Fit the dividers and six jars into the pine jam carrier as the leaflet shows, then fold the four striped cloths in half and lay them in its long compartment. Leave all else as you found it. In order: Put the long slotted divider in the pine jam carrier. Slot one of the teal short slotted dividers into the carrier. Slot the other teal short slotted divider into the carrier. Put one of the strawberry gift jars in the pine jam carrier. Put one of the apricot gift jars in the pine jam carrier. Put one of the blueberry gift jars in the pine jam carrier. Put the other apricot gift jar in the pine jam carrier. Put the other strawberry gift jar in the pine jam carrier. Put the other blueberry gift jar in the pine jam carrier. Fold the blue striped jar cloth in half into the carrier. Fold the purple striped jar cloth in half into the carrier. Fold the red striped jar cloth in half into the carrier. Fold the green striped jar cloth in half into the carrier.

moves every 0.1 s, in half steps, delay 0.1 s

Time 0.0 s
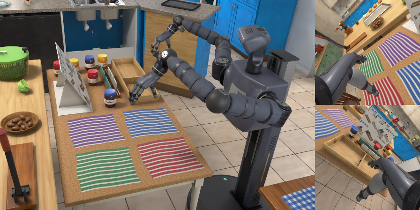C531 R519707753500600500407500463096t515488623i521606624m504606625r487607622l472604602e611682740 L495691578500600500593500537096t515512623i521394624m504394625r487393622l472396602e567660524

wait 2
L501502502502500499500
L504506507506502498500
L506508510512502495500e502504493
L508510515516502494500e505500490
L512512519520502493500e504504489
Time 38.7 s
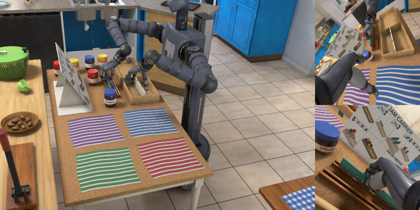C531 R435743713489599495411488455006t515536624i521558625m504556626r488557622l473559609e435680802 L487706637500600500570500429096t515512623i521394624m504394625r487393622l472396602e573690615

Ri500495500r500496500l500496500
Rt500502499i500497500m500498499r500497500l500496500
Rt501514495i500494498m500496498r500496500l500496500
Rt503526489i499489495m500494496
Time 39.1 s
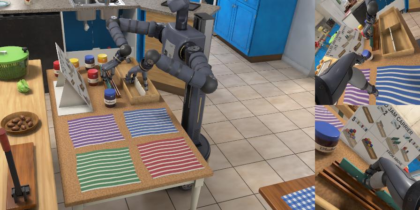C531 R435743713489599495411488455002t515536625i521555626m504553626r488551622l472553609e435680802 L487706637500600500570500429096t515512623i521394624m504394625r487393622l472396602e573690615

Rt504532485i499485493m501492496r501495498
Rt504530486r501494497
Rt503530486i499484493m501490496l500499500
Rm500490495
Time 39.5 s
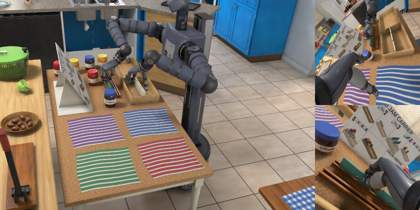C531 R435743713489599495411488455000t516539624i521554625m504552626r488550622l472550609e435680802 L487706637500600500570500429096t515512623i521394624m504394625r487393622l472396602e573690615

Rr501494497
hold
hold
R500494500
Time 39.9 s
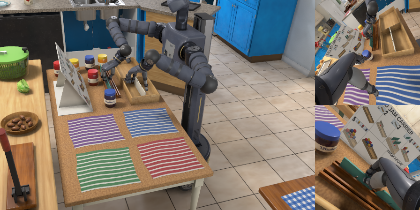C531 R435743713489599495412488455000t515539624i518554625m503552626r487550622l472550609e435680802 L487706637500600500570500429096t515512623i521394624m504394625r487393622l472396602e574690615

R500486500e502486499
R500472500e503476503
R501456502e504472507
R501434502e507464508
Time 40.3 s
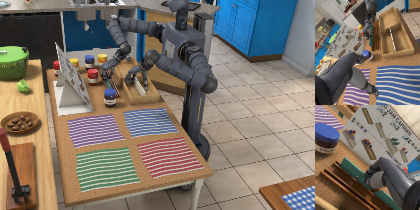C531 R435740713489599495412488455000t515539624i518554625m503552626r487550622l472549609e436677802 L487706637500600500570500429096t515512623i521394624m504394625r487393622l472396602e574690615

R500418500t502529486i501482492m502492496r501497499e508456512
R503418500500498500500e509456513
R507428499500494500500e509464511
R516454494500484500500t501528486i503481491m500492496r499500500e506478510
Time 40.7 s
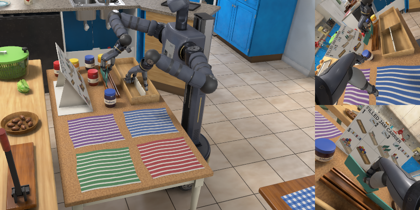C531 R436725713489599494412488455000t516540624i516555625m505551625r488546621l472549609e437669804 L487706637500600500570500429096t515512623i521394624m504394625r487393622l472396602e573690615

R526482490500474500500
R532496488500470500500t499528486i500482492r500499499
R535500488500470500500t497531485i493488495r502494497
R535502488500470500500i492491496m501493496
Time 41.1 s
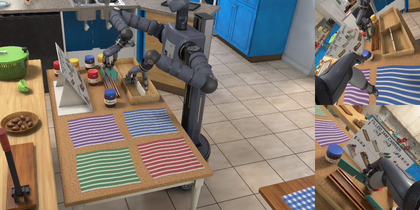C531 R441719711490599493420488441000t518537625i528551624m504551625r487550622l472549609e438666806 L487706637500600500570500429096t515512623i521394624m504394625r487393622l472396602e574689615

R535500488499468498500i493488494r501495497
R532500488499468498500t499529486i497482492m501492496r500498499
R532500488500470500500t498528486i499480491
R535500488500470500500e500498506
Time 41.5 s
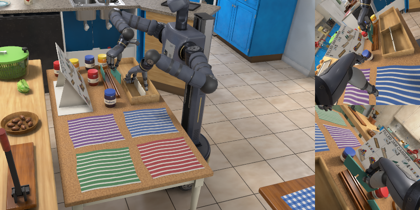C531 R448719709492599490436488424000t517541624i519557626m505551625r488547620l472549609e438668808 L487706637500600500570500429096t515512623i521394624m504394625r487393622l472396602e574689615

R535500488500468500500
R533500487500468500500t497526487i504479491r500499500
R533500487500468500500
R532500488499470498500
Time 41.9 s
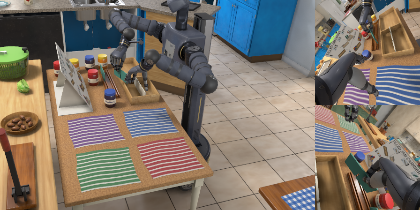C531 R455719706494599489455488411000t517541624i516556625m505551625r488546620l472549609e438668808 L487706637500600500570500429096t515512623i521394624m504394625r487393622l472396602e574690615

R533500489499470498500
R535500488500468500500t496526487i503479490r500499499
R533500487500468500500
R533500487500470500500
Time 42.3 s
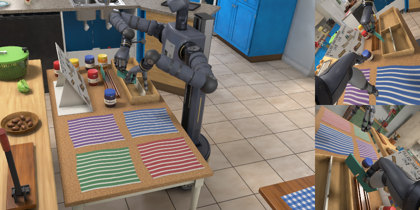C531 R463719703497599488477488403000t518541624i518556626m505551625r488546621l472549609e437670807 L487706637500600500570500429096t515512623i521394624m504394625r487393622l472396602e574690615

R532500488500470500500t494528486i498484493r501495498e499498487
R532500488500468500500e499498487
R535500488499468498500
R535500488499470498500
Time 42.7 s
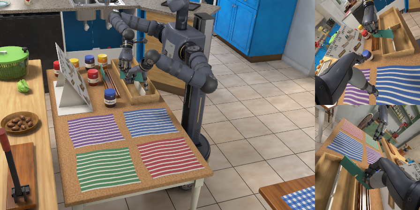C531 R470719700500599488500488401000t517539624i523555625m505551626r487548622l472549609e437670804 L487706637500600500570500429096t515512623i521394624m504394625r487393622l472396602e574689615

R533500487500470500500
R533500487500468500500
R533500487500468500500
R532502488502470499500
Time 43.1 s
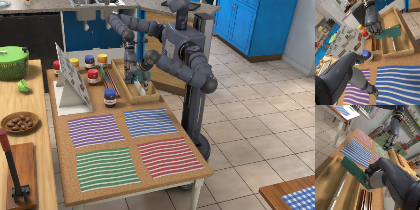C531 R477719697503599488523487404000t517539624i523555625m505551626r487548622l472549609e436672799 L487706637500600500570500429096t515512623i521394624m504394625r487393622l472396602e573690615

R530502489500472500500
R525516492500478500500
R512530495500488500500t493528486m499493496r502494497
R504534499e497516497
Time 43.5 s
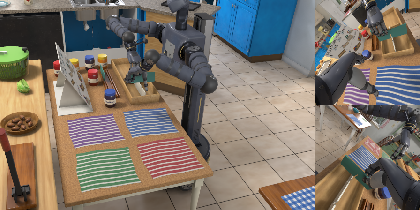C531 R484720695505599489542488410000t517539624i523555625m505551626r487548622l472549609e436676794 L487706637500600500570500429096t515512623i521394624m504394625r487393622l472396602e573690615

R501526502e498508501
R501514502e500502500
hold
Rr502493496
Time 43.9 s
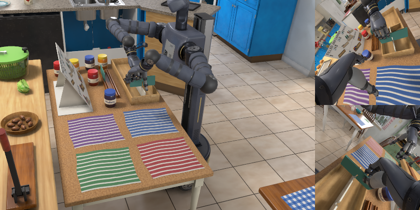C531 R484726695506599489544488411000t517539624i523555625m503551625r487548622l472549609e436679793 L487706637500600500570500429096t515512623i521394624m504394625r487393622l472396602e573690615

hold
hold
R500500500500498500500
hold
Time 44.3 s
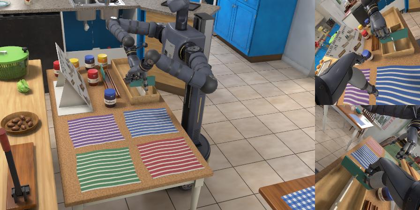C531 R484726695506599489544488411000t517539624i523555625m503551625r487547621l472549609e436678793 L487706637500600500570500429096t515512623i521394624m504394625r487393622l472396602e573690615

R500500500501498502500
R498502501501496502500
R498502501503494503500
R498502501503494503500t492528486i497483492r502492496
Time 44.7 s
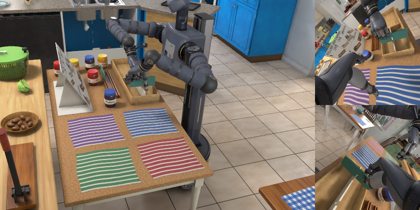C531 R484726695505599490546489412000t517539624i523555625m503551625r487547621l472549609e436679792 L487706637500600500570500429096t515512623i521394624m504394625r487393622l472396602e573690615

R497502500503494503500
R497504500505494503500
R500506500505494503500
R500508500503494503500
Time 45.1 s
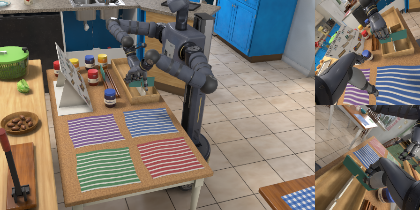C531 R484727695503600493550492414000t516540624i520555625m503551625r488546621l472549609e436679791 L487706637500600500570500429096t515512623i521394624m504394625r487393622l472396602e573690615

R498512501501496502500
R498514501
R498512501
R500508500
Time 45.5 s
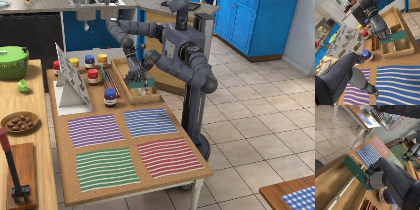C531 R484729695502600494553494415000t516540624i520555625m503551625r488546621l472549609e436680790 L487706637500600500570500429096t515512623i521394624m504394625r487393622l472396602e573690615

R500504500
hold
hold
hold
Rt491527486m502494497
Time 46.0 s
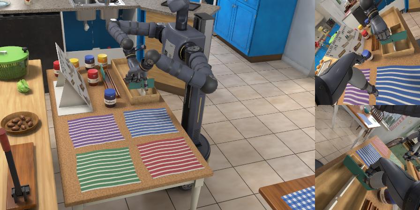C531 R484730695502600494553494415000t516540624i520555625m503551625r488546621l472549609e436681790 L487706637500600500570500429096t515512623i521394624m504394625r487393622l472396602e573690615

R500500500501498502500
R500502500501496502500
R500502500501496502500i499482492m500495498
R498502501501494502500
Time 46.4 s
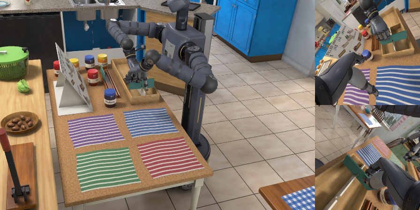C531 R484731695502600495554495416000t516539624i520555625m505551625r488546621l472549609e436681789 L487706637500600500570500429096t515512623i521394624m504394625r487393622l472396602e573690615

R498500501501494502500
R499500498503494500500i503481492m500494497
R499502498503496500500
R500502500501496502500
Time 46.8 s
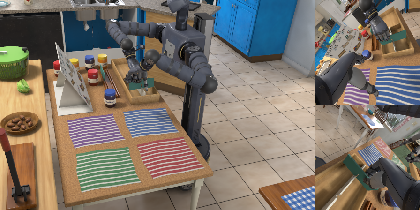C531 R484731695502600497558497418000t514538624i524554625m504551625r488547621l472549609e436682788 L487706637500600500570500429096t515512623i521394624m504394625r487393622l472396602e573690615

R501506502501496502500t495531486i494489495r502492495
R501510502t496532485i493493496m501497498
R501514502t497533485i495491495
R498516501t499531485i497487494m501496498r501494496
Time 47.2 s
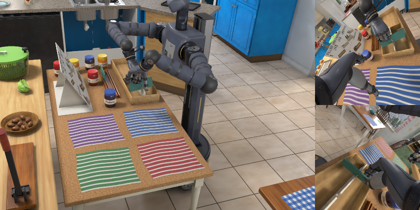C531 R484732695501600498559497420000t511537624i522553625m504551625r489548621l472549609e436682787 L487706637500600500570500429096t515512623i521394624m504394625r487393622l472396602e573690615

R497520500
R497520500
R497516500t500529487i500484493r500494496
R497512500
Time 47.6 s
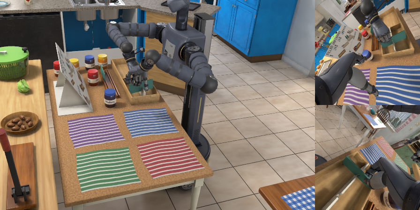C531 R484736695501600498559497420000t511538624i519554625m504552626r489548621l472549609e436684787 L487706637500600500570500429096t515512623i521394624m504394625r487393622l472396602e573690615

R496510498
hold
hold
R494502500t501528487
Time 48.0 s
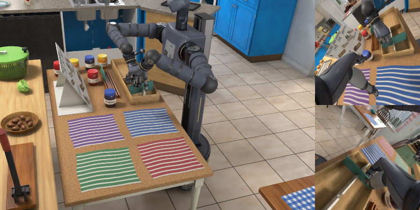C531 R484738695501600498560498420000t511539624i518554625m504552626r488548620l472549609e436685787 L487706637500600500570500429096t515512623i521394624m504394625r487393622l472396602e573690615

hold
hold
Rt501526489i502485494r501495497
Rt500521492i502487495m500496499
R496500498501502502500t500518493i502489495m500497499r501496498e500486500
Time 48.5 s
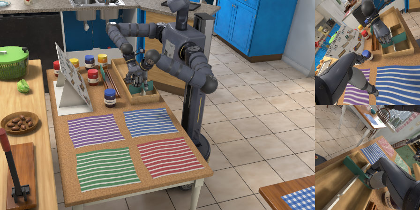C531 R484738695501600498560497420000t512539624i519555625m504552626r488548620l472549609e436686787 L487706637500600500570500429096t515512623i521394624m504394625r487393622l472396602e573690615

Rt499515494i501490496m500498499r501497498e500486500
R497500500503504503500t499514495i501491497
R498500501503504503500t499512495i500492497r500498498
R498500501504504505500t500512496i500493497r500499499
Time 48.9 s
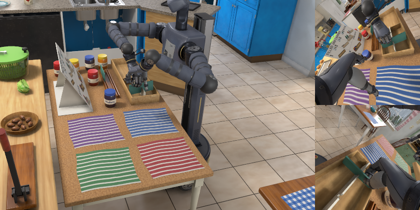C531 R484738695500600499558499418001t513538624i521555625m504553626r488549620l472549609e436683787 L487706637500600500570500429096t515512623i521394624m504394625r487393622l472396602e573690615

R500500500504504505500t500511496
R500500500503504503500t500511497m500498500r500499500
R500500500503504503500t500510497i499494498r500499500
R501500502503504503500
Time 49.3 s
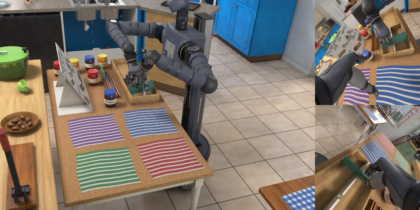C531 R484738695498600502555503417001t513538624i521555625m504553626r488549620l472549609e437681785 L487706637500600500570500429096t515512623i521394624m504394625r487393622l472396602e573690615

R501500502503504503500m500498499
R501506502503504503500
R500510500
R500512500t501510497
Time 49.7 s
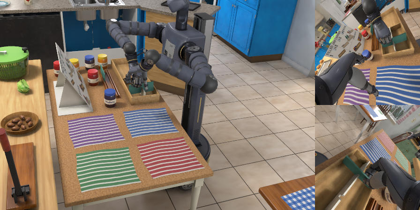C531 R484738695495600504553506415001t513538624i521555625m504553626r488549620l472549609e437679784 L487706637500600500570500429096t515512623i521394624m504394625r487393622l472396602e573690615

R498510501
R498508501
hold
R500504500
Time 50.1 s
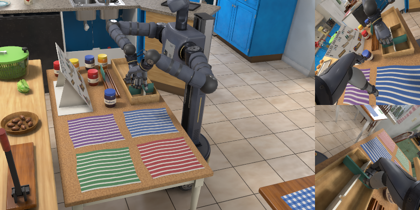C531 R484740695495600504553505415001t514538624i521556625m504553626r488549620l472549609e437681784 L487706637500600500570500429096t515512623i521394624m504394625r487393622l472396602e573690615

hold
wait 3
R498502501
R498508501498500501500
R500512503
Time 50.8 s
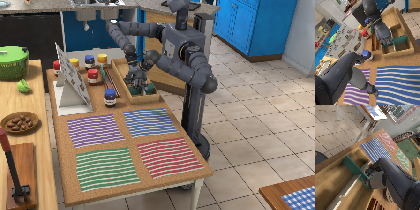C531 R484741695495600504553505415001t514538624i521556625m504553626r488549620l472549609e437681784 L487706637500600500570500429096t515512623i521394624m504394625r487393622l472396602e573690615

R500512503498500501500
R500510500t501509497m500497498
R500508500500500503500
R500506500
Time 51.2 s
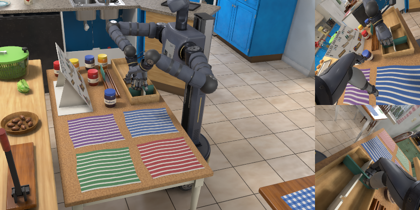C531 R484743695494600503553505415001t514538624i521556625m504553626r488549620l472549609e437682784 L487706637500600500570500429096t515512623i521394624m504394625r487393622l472396602e573690615

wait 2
R498502501t501505499i500496499m500499500r500501500
R498500501t500500501i500500501m500500501r500501500
Rt500498500i500501500m500502500r500501500l500502500
Rt500497499i500502499m500503499r500503500l500503500
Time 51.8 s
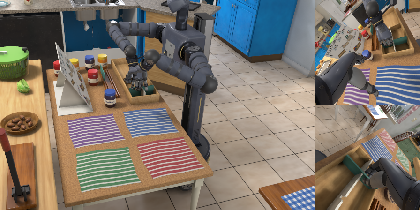C531 R484743695493600503553506415003t515537625i521557626m504553627r488550620l472550609e437682784 L487706637500600500570500429096t515512623i521394624m504394625r487393622l472396602e573690615

Rt500496499i500504499m500504499r500504500l500504500
Rt500493500i500508500m500510500r500511501l500512500
Rt500492500i500510500m500511500l500516500
Ri500507500r500510501l500512500
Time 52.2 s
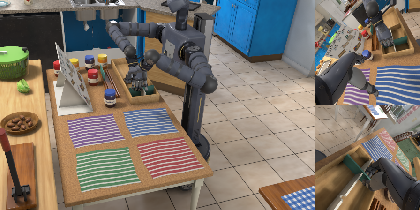C531 R484744696493600503553506415016t515531624i521563625m504561626r488558620l472559609e437682784 L487706637500600500570500429096t515512623i521394624m504394625r487393622l472396602e573690615

Ri500503500r499507501l500507500
R500498500
R501490502i500501500
R501480502r500501500
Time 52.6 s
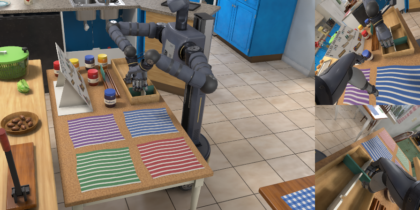C531 R484743696493600503553506415025t515527624i521568625m504567626r487566622l472569609e437682784 L487706637500600500570500429096t515512623i521394624m504394625r487393622l472396602e573690615

R501462502
R498448501i500498500
R492442507500506500500e502464514
R483446515499512498500e501464528
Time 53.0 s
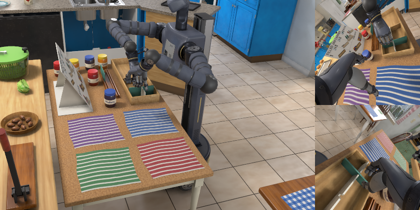C531 R484735696493600503552506415025t515527624i521567625m504567626r487567622l472569609e437678785 L487706637500600500570500429096t515512623i521394624m504394625r487393622l472396602e573690615

R471466528499522498500
R461488537497528500500
R456498541497532500500
R456498541499534498500
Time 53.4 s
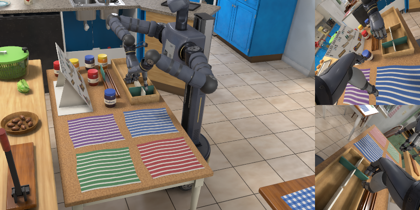C531 R477729702494600502537504407024t515527624i521566625m504567626r487567622l472569609e437673794 L487706637500600500570500429096t515512623i521394624m504394625r487393622l472396602e573690615

R456500541499534498500
R458500540498532501500
R456498541498532501500
R456498541497532500500e509492556
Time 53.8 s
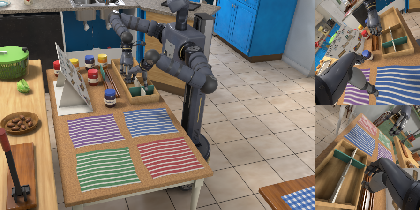C531 R468728711495600502513502401024t515527624i521566625m504567626r487567622l472569609e437672807 L487706637500600500570500429096t515512623i521394624m504394625r487393622l472396602e573690615

R458500543499532498500
R459500541500532500500
R456498541498532501500
R456498541497532500500
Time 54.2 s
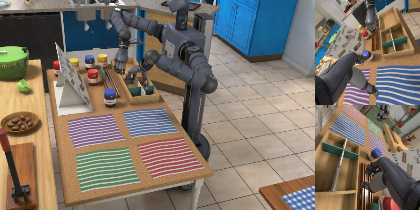C531 R459728720496600502488501401024t515527624i521566625m504567626r487567622l472569609e439671819 L487706637500600500570500429096t515512623i521394624m504394625r487393622l472396602e573690615

R456498541499532498500
R456500541500532500500
R458498540498534501500
R458498540497534500500e516502539
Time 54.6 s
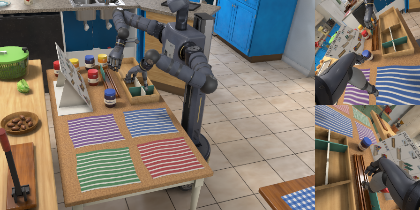C531 R449728729497600501465500406024t515527624i521566625m504567626r487567622l472569609e442673829 L487706637500600500570500429096t515512623i521394624m504394625r487393622l472396602e573690615

R456498541499532498500e516502536
R456498541500532500500e515502532
R456500541498532501500e516502531
R458498540497532500500
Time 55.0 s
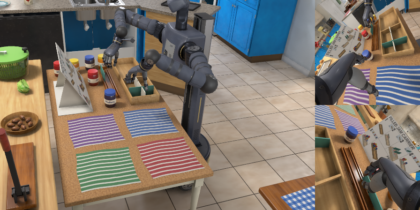C531 R440728737497600500443499418024t515527624i521566625m504567626r487567622l472569609e445674837 L487706637500600500570500429096t515512623i521394624m504394625r487393622l472396602e574689615

R458498543497532500500
R456498541498532501500
R456500541500532500500
R458500540499534498500
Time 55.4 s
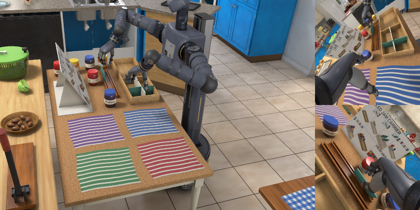C531 R430727746497600499425497434024t515527624i521566625m504567626r487567622l472569609e449675844 L487706637500600500570500429096t515512623i521394624m504394625r487393622l472396602e573690615

R458500540499532498500
R461506537498530501500
R473532527498520501500
R486558515500510500500e500516503
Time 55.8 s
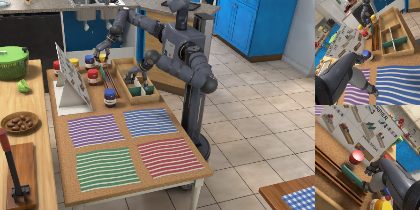C531 R422728754497600498412496453024t515527624i521566625m504567626r487567622l472569609e451677848 L487706637500600500570500429096t515512623i521394624m504394625r487393622l472396602e573690615

R494566505
R500556500500502500500
R503540500
R503524500
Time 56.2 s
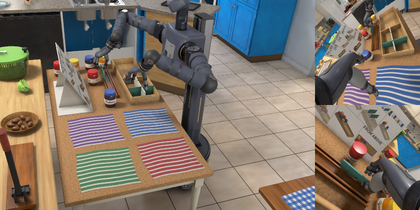C531 R421741756498600498410497456024t515527624i521566625m504567626r487567622l472569609e451681848 L487706637500600500570500429096t515512623i521394624m504394625r487393622l472396602e573690615

R500510500
hold
hold
Rm500498500r500499500l500498500
Rt500504500i500495500m500494500r500495500l500494500
